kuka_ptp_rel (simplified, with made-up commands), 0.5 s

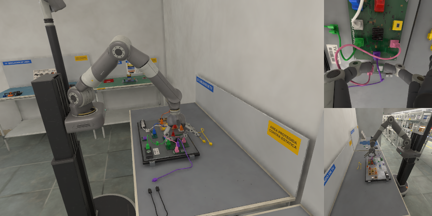R joints 33 44 25 105 -42 39 3, 595 -129 101, 6 -2 -100, 100 -3 6, 26, tips 0 -26 158, 30 125 157, 0 23 160, -30 125 157. Torso joints 882. Base. Camera 302 -1188 739, 18 92 -36, 98 -21 -6

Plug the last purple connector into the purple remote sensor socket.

PTP_REL {A1 10.16, A2 -6.97, A3 6.93, A4 2.91, A5 1.54, A6 6.07, A7 -20.61}
GRIP(25.3)
